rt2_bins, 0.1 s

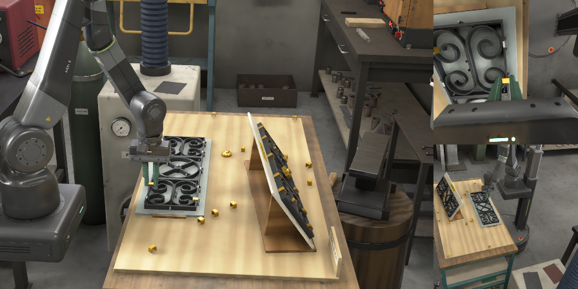R 353 145 45, 0 0 -100, -100 -1 0, 15. Base. Camera 577 -1251 858, -3 90 -44, 100 4 3

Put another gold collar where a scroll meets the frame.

0 128 128 128 128 128 128 186 128 128 128
